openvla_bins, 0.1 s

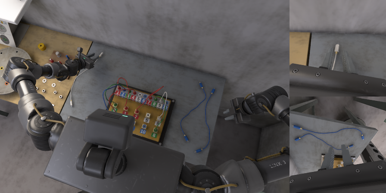R 410 94 1044, -26 32 91, 12 95 -30, 21. L -315 -258 1334, 46 -46 76, 83 52 -19, 26. Base. Camera 1238, -4 -30 -95

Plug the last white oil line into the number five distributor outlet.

128 128 128 128 128 128 49 131 124 133 128 128 128 63 128 128 128
